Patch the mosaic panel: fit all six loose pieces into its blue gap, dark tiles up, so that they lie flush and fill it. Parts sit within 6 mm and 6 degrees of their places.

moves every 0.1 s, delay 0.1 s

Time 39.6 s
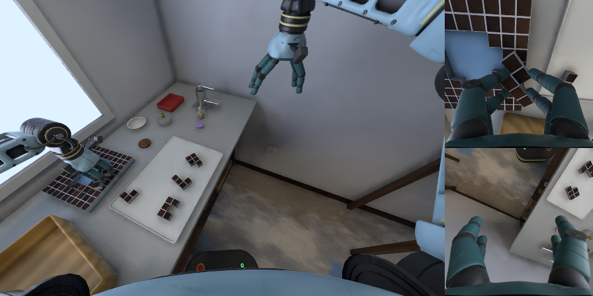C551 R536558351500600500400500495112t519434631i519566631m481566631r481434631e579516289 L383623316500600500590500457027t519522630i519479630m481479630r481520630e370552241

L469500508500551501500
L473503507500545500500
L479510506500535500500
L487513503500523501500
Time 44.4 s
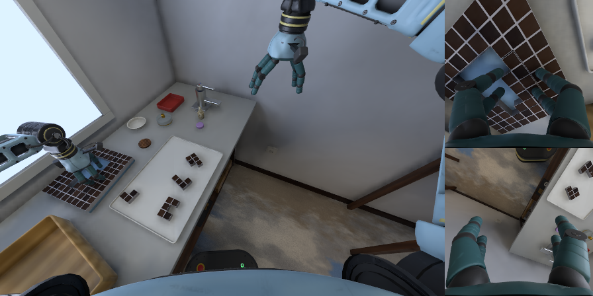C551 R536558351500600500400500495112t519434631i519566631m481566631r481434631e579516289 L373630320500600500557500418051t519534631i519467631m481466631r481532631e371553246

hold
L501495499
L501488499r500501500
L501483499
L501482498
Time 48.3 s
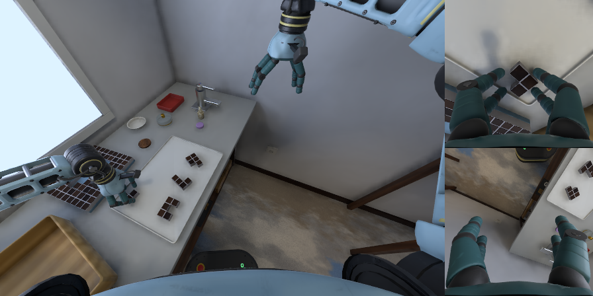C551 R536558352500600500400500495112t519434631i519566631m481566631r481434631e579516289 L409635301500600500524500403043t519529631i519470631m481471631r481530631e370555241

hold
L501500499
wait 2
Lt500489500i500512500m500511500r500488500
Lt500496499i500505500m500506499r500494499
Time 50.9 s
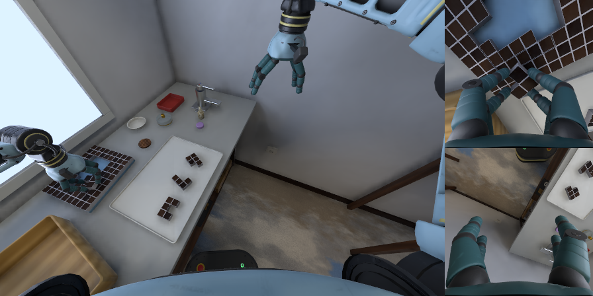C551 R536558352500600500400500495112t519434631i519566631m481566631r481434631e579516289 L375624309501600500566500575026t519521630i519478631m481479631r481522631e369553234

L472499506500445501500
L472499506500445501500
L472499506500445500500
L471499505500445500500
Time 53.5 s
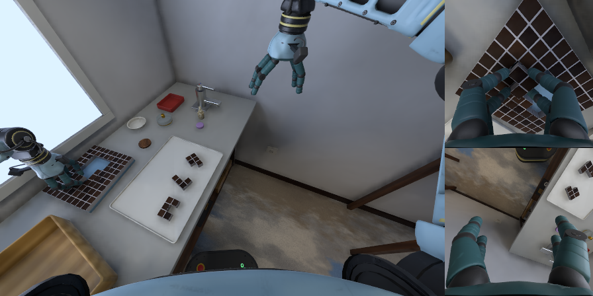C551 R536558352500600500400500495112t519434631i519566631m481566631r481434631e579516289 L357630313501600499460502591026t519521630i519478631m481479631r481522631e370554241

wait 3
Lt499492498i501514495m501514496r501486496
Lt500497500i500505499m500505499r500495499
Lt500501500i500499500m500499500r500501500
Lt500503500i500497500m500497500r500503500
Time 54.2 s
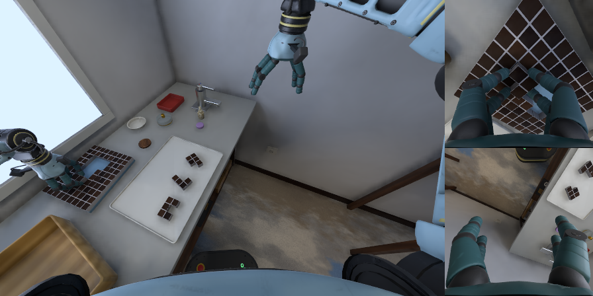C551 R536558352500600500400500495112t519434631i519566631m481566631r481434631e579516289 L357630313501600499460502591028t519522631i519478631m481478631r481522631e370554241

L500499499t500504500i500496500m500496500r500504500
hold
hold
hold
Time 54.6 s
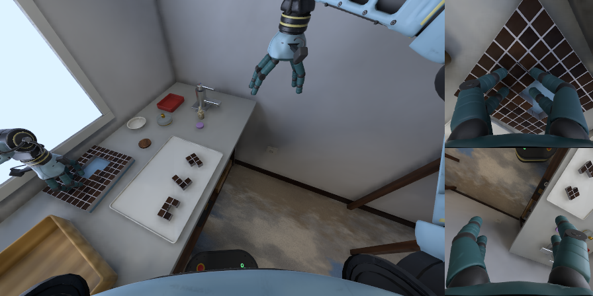C551 R536558352500600500400500495112t519434631i519566631m481566631r481434631e579516289 L357630313501600499460502591036t519526631i519473631m481474631r481526631e370554241

L501498499
L501492499
L501485499t500501500m500499500
L501482499r500501500
L501483499t499502500i500499500m500498500
L501489499
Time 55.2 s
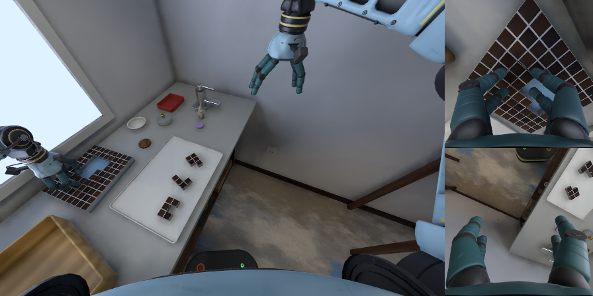C551 R536558352500600500400500495112t519434631i519566631m481566631r481434631e579516289 L357627313501600499460502591037t519526631i519473631m481474631r481527631e370554240

L501494499m500499500
hold
hold
hold
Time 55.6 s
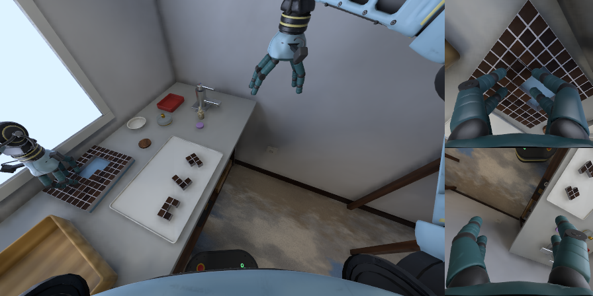C551 R536558352500600500400500495112t519434631i519566631m481566631r481434631e579516289 L357624313501600499460502591039t518528631i519473631m481473631r481527631e370553239

L514494502500499500500t500512500i500488500m500488500r500512500
L530489507500498500500t500524500i500476500m500476500r500524500
L552489513500497500500t500530500i500469500m500469500r500531500
L569493518500496501500
L580497520500495500500e505499526
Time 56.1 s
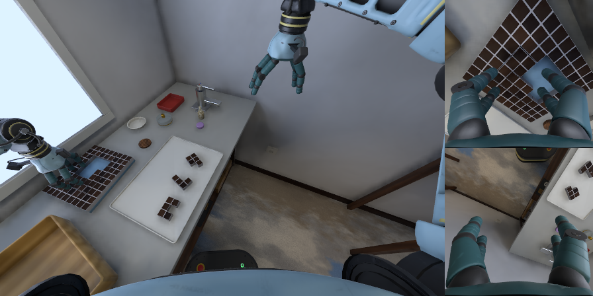C551 R536558352500600500400500495112t519434631i519566631m481566631r481434631e579516289 L364622315501600499458501591079t518549632i519454632m481454632r481546632e370553240

L584499521500494500500e507498533
L585499521501494500500e511498538
L586499521501495500500e515501543
L586498521501495499500e520499549
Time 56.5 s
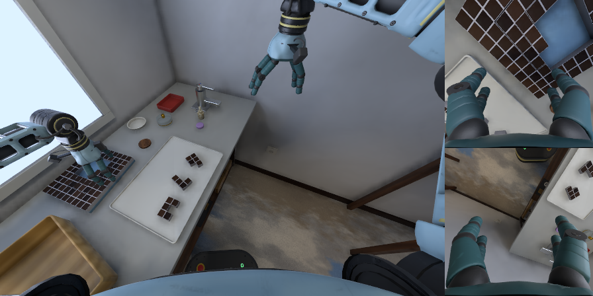C551 R536558352500600500400500495112t519434631i519566631m481566631r481434631e579516289 L394622323500600499451501587103t518560631i519440631m481440631r481559631e373553253

L586499521500495499500e525500551
L586499522500494499500
L585499522500494500500
L585499522501495500500
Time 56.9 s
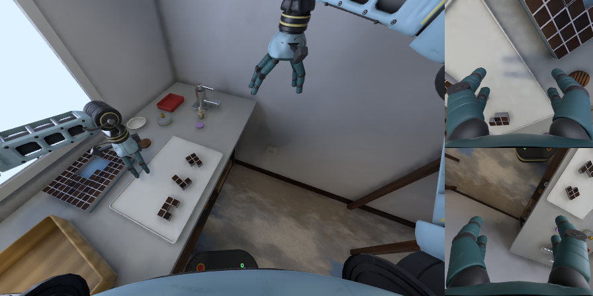C551 R536558351500600500400500495112t519434631i519566631m481566631r481434631e579516289 L419621329500600499447501585103t518560631i519440631m481440631r481560631e379553266

L585500521501495500500
L584505521501495499500
L580511520501495499500
L563521515501496499500
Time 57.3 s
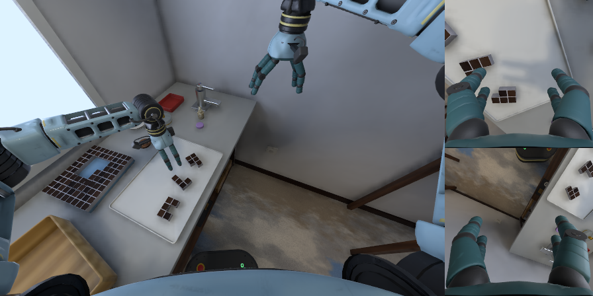C551 R536558351500600500400500495112t519434631i519566631m481566631r481434631e579516289 L450622338499600499441500581103t518560631i519440631m481440631r481560631e399555286

L542527510
L521522504
L508513501
hold
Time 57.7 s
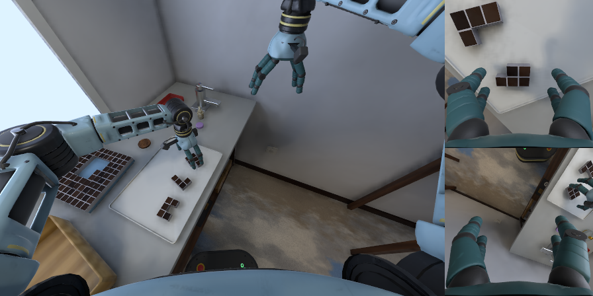C551 R536558351500600500400500495112t519434631i519566631m481566631r481434631e579516289 L463629341499600499439500579103t518560631i519440631m481440631r481560631e408558290

hold
hold
hold
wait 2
L499499499
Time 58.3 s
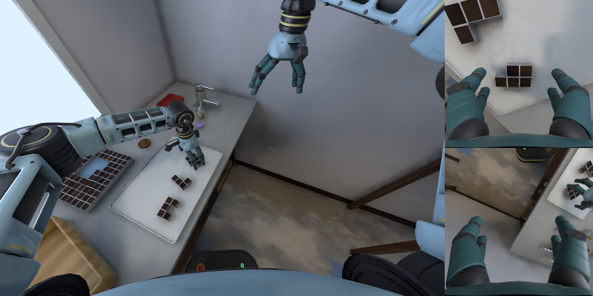C551 R536558351500600500400500495112t519434631i519566631m481566631r481434631e579516289 L464630341500600500439500579103t518560631i519440631m481440631r481560631e408559291

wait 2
L499505499
L499511498500499500500
L499515498
L500514498
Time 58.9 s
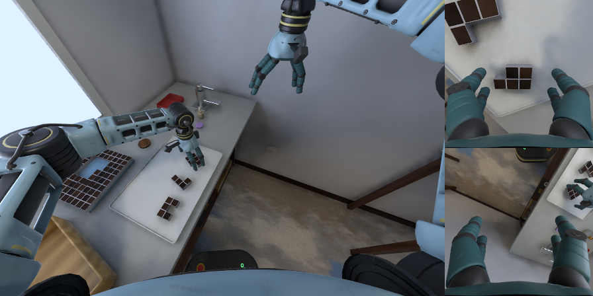C551 R536558351500600500400500495112t519434631i519566631m481566631r481434631e579516289 L464632341500600500439500579103t518560631i519440631m481440631r481560631e408560291

L500509499
hold
hold
hold
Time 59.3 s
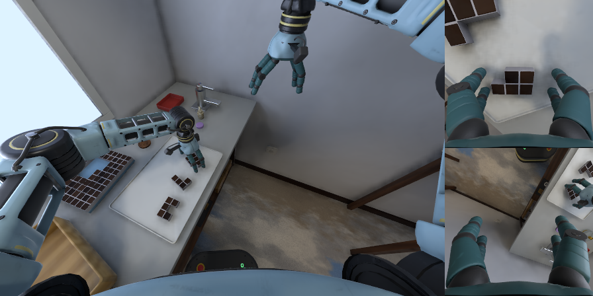C551 R536558351500600500400500495112t519434631i519566631m481566631r481434631e579516289 L464636341500600500438500579103t518560631i519440631m481440631r481560631e409561291

hold
Lt500488500i500512500m500511500r500488500
hold
Lt500488500i500512500m500511500r500489500
Lt500488500i500511500m500511500r500489500
Lt500488500i500512500m500511500r500488500
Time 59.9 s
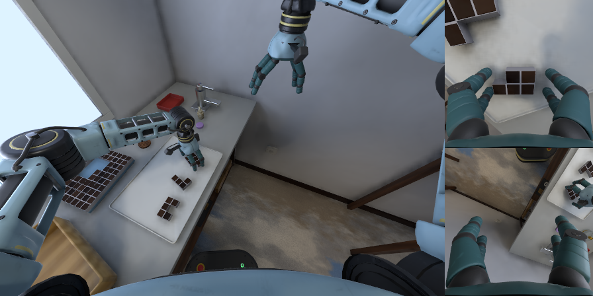C551 R536558351500600500400500495112t519434631i519566631m481566631r481434631e579516289 L464636341500600500438500579081t518548631i519451631m481449631r481549631e409561291

Lt500488500i500512500m500511500r500489500
Lt500488500i500512500m500511500r500489500
Lt500501500i500512500m500499500r500501500
Lt500499500i500504500m500501500r500499500
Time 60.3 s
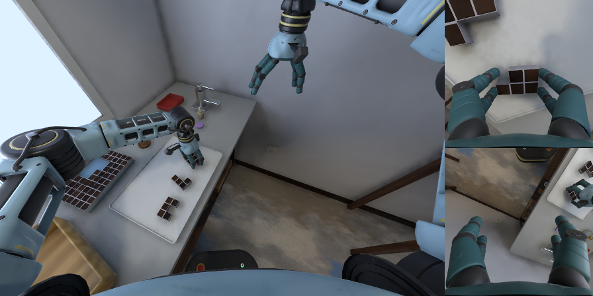C551 R536558351500600500400500495112t519434631i519566631m481566631r481434631e579516289 L464636341500600500438500579056t518536631i519464631m481457631r481540631e409561291

Lt500495499i500505499m500511499r500492499
Lt500488498i500511497m500519498r500483498
Lt500486497i500516495m500524497r500478496
L499491499500501500500i500513497m500525498r500480497
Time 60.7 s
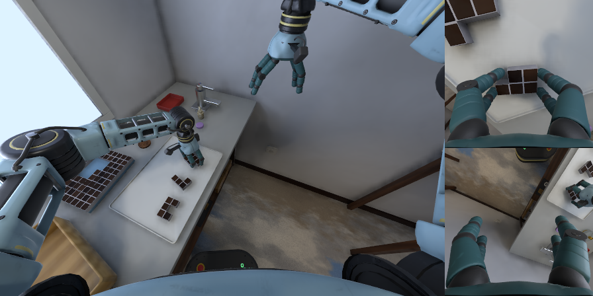C551 R536558351500600500400500495112t519434631i519566631m481566631r481434631e579516289 L464636341500600500438500579043t519533631i519474630m481455631r481537631e409562291

L497476499500503500500t500489498i500510498m500525498e496486500
L485465498500512500500i500509498m500524498
L465464495500527500500
L447473494500541500500r500482497
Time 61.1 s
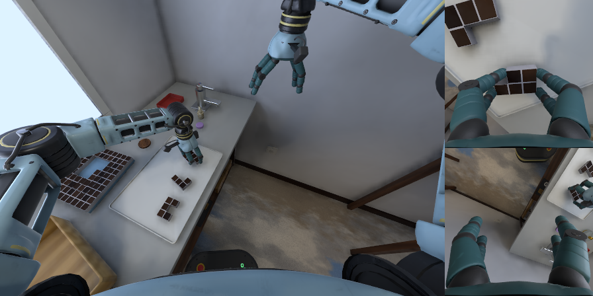C551 R536558351500600500400500495112t519434631i519566631m481566631r481434631e579516289 L461628341500600500444500583042t519533630i519475630m481455631r481536631e404556289

L436484493500549500500
L433493492500552500500
L433497492500553501500
L433499492500553501500
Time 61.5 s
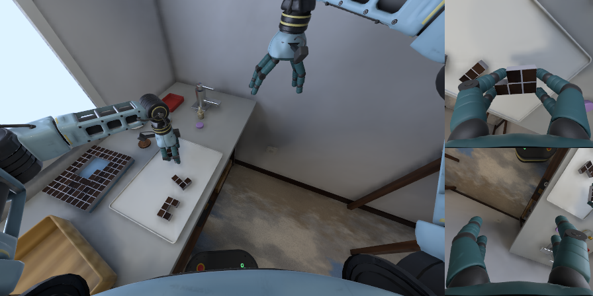C551 R536557351500600500400500495112t519434631i519566631m481566631r481434631e579516289 L444623339500600500488500599042t519533630i519475630m481455631r481536631e394554282

L433499493500553501500
L433499493500553501500
L433499493500553501500
L433499492500554501500
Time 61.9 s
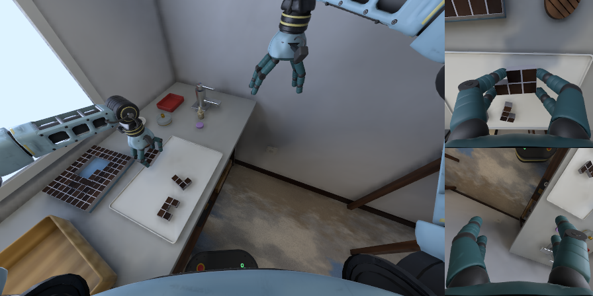C551 R536557351500600500400500495112t519434631i519566631m481566631r481434631e579516289 L419623337500600500553500585042t519533630i519475630m481455631r481536631e382554269

L433499492500554500500
L433499492500554500500
L434499492500553501500e490498483
L434500492500553501500e492497484
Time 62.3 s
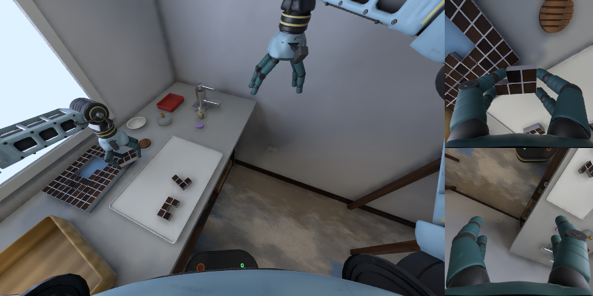C551 R536557351500600500400500495112t519434631i519566631m481566631r481434631e579516289 L399623335501600500589499546042t519533630i519475630m481455631r481536631e378554263

L434499493500553501500e495498490
L441503493500548501500e497502494
L455511495501537501500e499504498
L472514496501524501500
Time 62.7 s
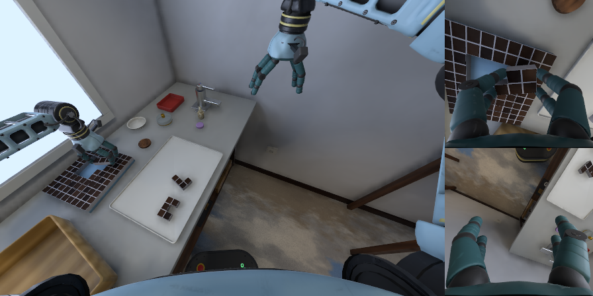C551 R536558351500600500400500495112t519434631i519566631m481566631r481434631e579516289 L377624334501600500599499488042t519533630i519475630m481455631r481536631e375553258

L486510497
L495504498500505501500
hold
hold
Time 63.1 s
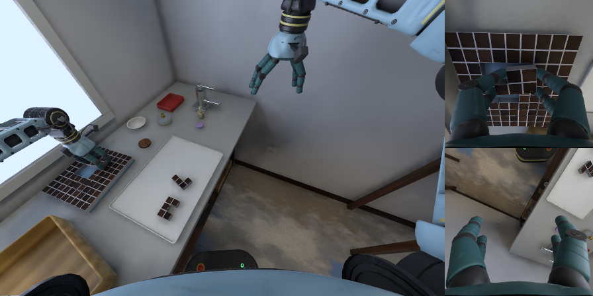C551 R536557351500600500400500495112t519434631i519566631m481566631r481434631e579516289 L370627333500600500595500468042t519533630i519475630m481455631r481536631e375554258

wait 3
L503498499
L504498500
hold
hold
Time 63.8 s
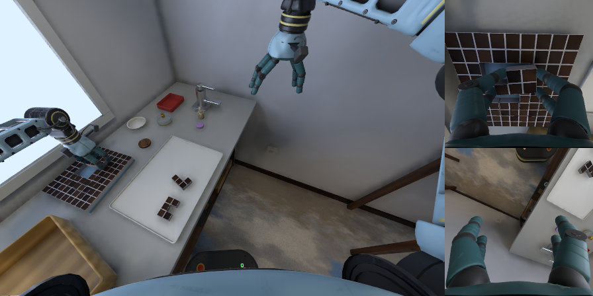C551 R536557351500600500400500495112t519434631i519566631m481566631r481434631e579516289 L370627333500600500595500468042t519533630i519475630m481455631r481536631e375554258

hold
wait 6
L497500499499506500500
L495501500497510500500
L495503500497510501500
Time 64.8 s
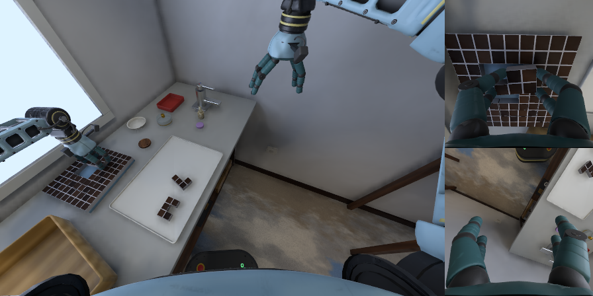C551 R536557351500600500400500495112t519434631i519566631m481566631r481434631e579516289 L370627333500600500594500467042t519533630i519475630m481455631r481536631e375554258

L498503500
L500503499
L501503498
L502502499
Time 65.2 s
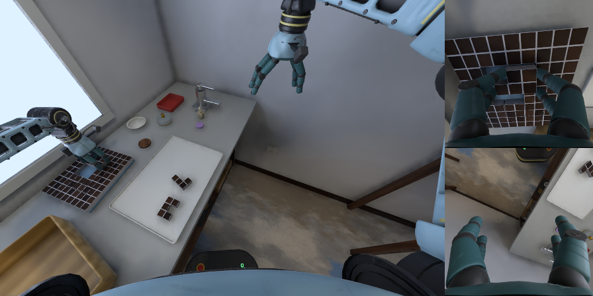C551 R536557351500600500400500495112t519434631i519566631m481566631r481434631e579516289 L369629333499600497591500458042t519533630i519475630m481455631r481536631e376555260

L503502499500501500500
hold
hold
hold
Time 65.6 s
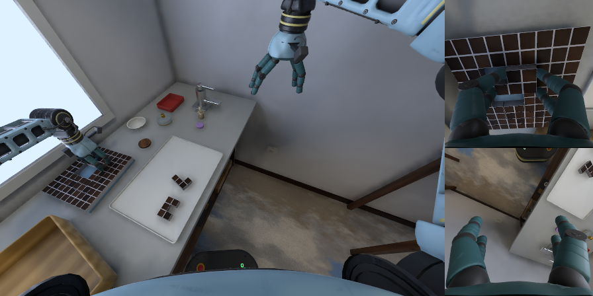C551 R536557351500600500400500495112t519434631i519566631m481566631r481434631e579516289 L369630333499600497591500458042t519533630i519475630m481455631r481536631e377555260

hold
Lt500495500i500505499m500512500r500491499
Lt500501500i500501500m500501500r500501500
Lt500502500i500498500m500498500r500502500
Lt500504500i500496500m500496500r500504500
Lt500511500i500482500m500490500r500510500
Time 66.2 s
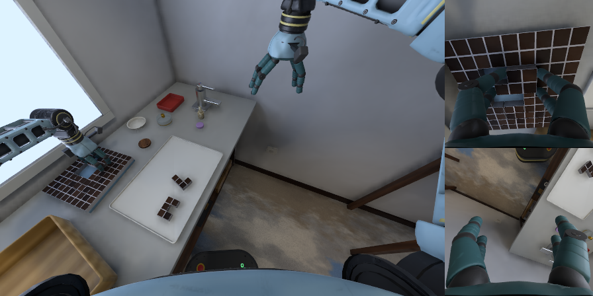C551 R536557351500600500400500495112t519434631i519566631m481566631r481434631e579516289 L369630333499600497591500458046t519535631i519473630m481453631r481538631e377555260

Lt500523500i500469501m500480500r500522500
Lt500520500m500484500r500518500
Lm500493500
Lm500503499r500504499
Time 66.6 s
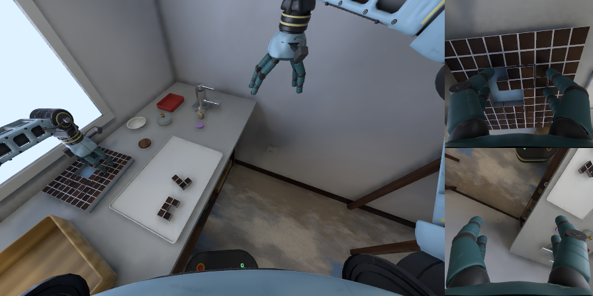C551 R536557351500600500400500495112t519434631i519566631m481566631r481434631e579516289 L369630333499600497591500458094t519556631i519446632m481436631r481556632e377555260

Lm500506500
L501495499
L501487499
L501482499
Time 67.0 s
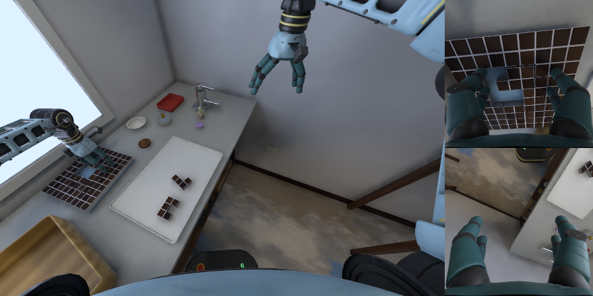C551 R536557351500600500400500495112t519434631i519566631m481566631r481434631e579516289 L369630333499600497591500458100t519558631i519442631m481441631r481558631e377555260

L501482499
L501486499
hold
hold
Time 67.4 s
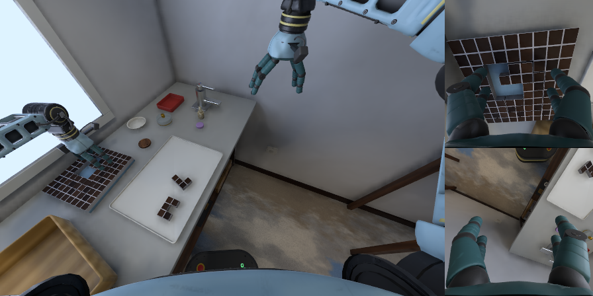C551 R536557351500600500400500495112t519434631i519566631m481566631r481434631e579516289 L369624333499600497591500458100t519558631i519442631m481442631r481558631e376554259

hold
hold
L511502489506500495500
L520504479513500489500
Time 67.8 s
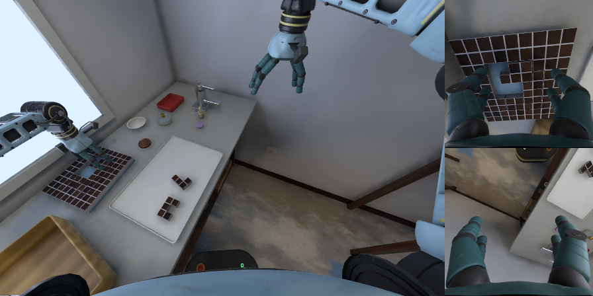C551 R536557351500600500400500495112t519434631i519566631m481566631r481434631e579516289 L369624333499600497591500458100t519558631i519442631m481442631r481558631e376554259

L527506470518500485500
L528506469518500484500
L521508477513500488500
L513510487
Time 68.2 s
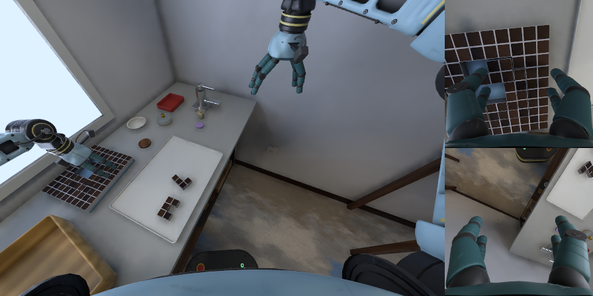C551 R536557352500600500400500495112t519434631i519566631m481566631r481434631e579516290 L378627325515597517590493457100t519558631i519442631m481442631r481558631e370554241

L506509495
L503507499
L502503502
L503501504
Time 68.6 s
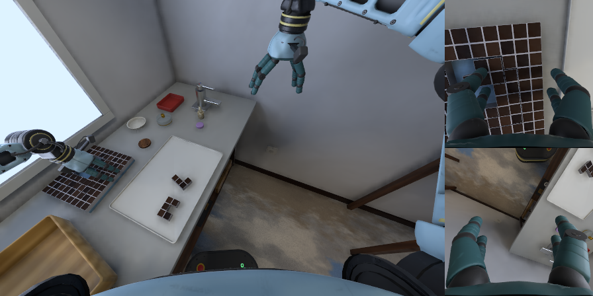C551 R536558352500600500400500495112t519434631i519566631m481566631r481434631e579516289 L380629323518597519590492457100t519558631i519442631m481442631r481558631e370554239

L503499504
hold
L501495500
L498491499500500501500
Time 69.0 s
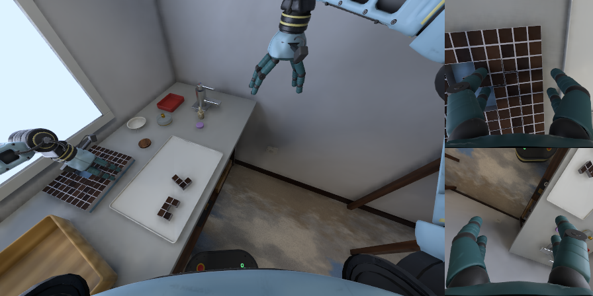C551 R536557352500600500400500495112t519434631i519566631m481566631r481434631e579516289 L380629325518597519590492457100t519558631i519442631m481442631r481558631e370554241

L490488506495500505500
L481488515490500510500
L474488524485500514500
L473489526485500515500
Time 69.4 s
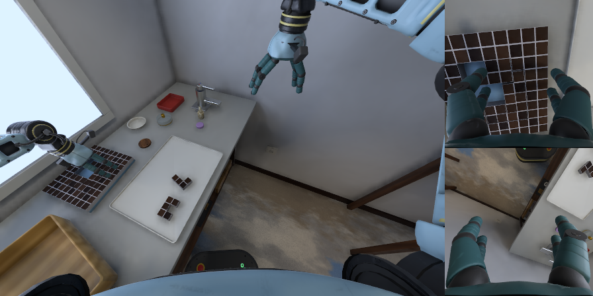C551 R536557352500600500400500495112t519434631i519566631m481566631r481434631e579516290 L376626328512598513590494457100t519558631i519442631m481442631r481558631e371554244

L481491519488499511500
L490494509494499507500
hold
hold
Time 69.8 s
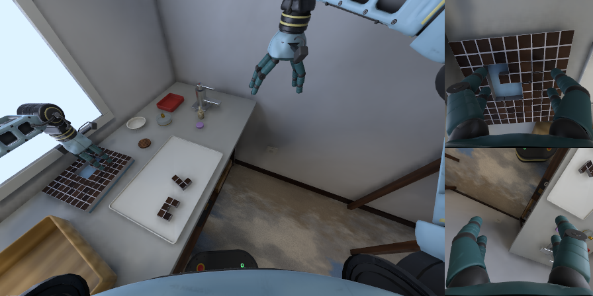C551 R536558351500600500400500495112t519434631i519566631m481566631r481434631e579516289 L369624333501600500591499458100t519558631i519442631m481442631r481558631e375554257

hold
hold
L514494497500493500500t500487500i500512500m500511500r500487500
L529489494500483500500e497492495
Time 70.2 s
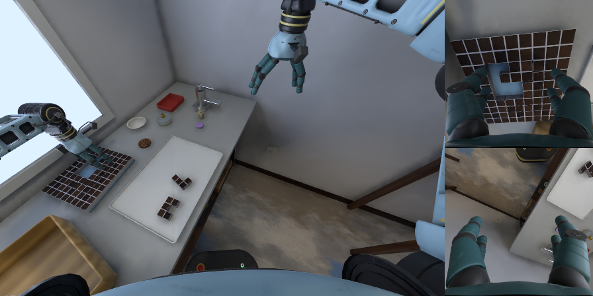C551 R536557351500600500400500495112t519434631i519566631m481566631r481434631e579516289 L369624333500600500591500458099t519558631i519442631m481442631r481558631e375554258

L550488489500470500500t500488500i500512500m500511500r500488500
L567492485500460500500t500488500i500511500m500510500r500488500
L578497482500454500500t500488500i500512500m500511500r500487500
L582499482500451499500t500488500i500512500m500511500r500488500
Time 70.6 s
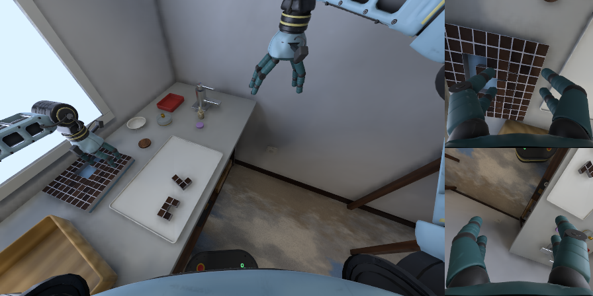C551 R536557351500600500400500495112t519434631i519566631m481566631r481434631e579516289 L389621329499600501600501498064t519538631i519459631m481457632r481541631e374552255

L583499482500449499500t500495500i500510500m500511500r500495500
L584499482500449499500t500496500i500505500m500504500r500495500
L584499481500449499500i500504500m500505500r500496500
L585500481500449499500i500503499m500503499e517501532
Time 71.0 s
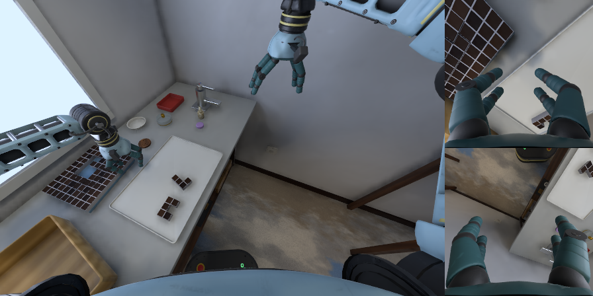C551 R536557351500600500400500495112t519434631i519566631m481566631r481434631e579516289 L416621324499600501585501553048t519532631i519467631m481465632r481533631e376553259

L584500481500449499500t500493499i500510498m500511498r500490499e521500536
L584501481499449498500t499500500i500501500m500502500r500499500
L582506482499450498500t500501500
L578512483500453499500
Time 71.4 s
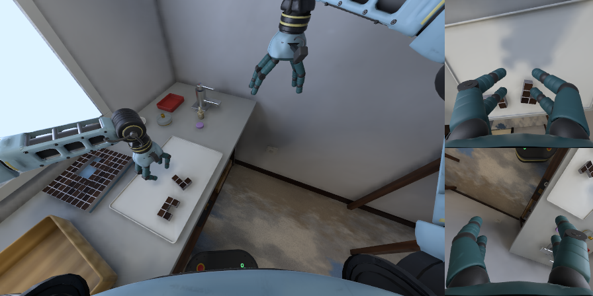C551 R536558351500600500400500495112t519434631i519566631m481566631r481434631e579516289 L443622318499600500542500591042t518530631i519471631m481470631r481529631e383554272

L561521486500463499500
L541526490500475499500
L521522494
hold
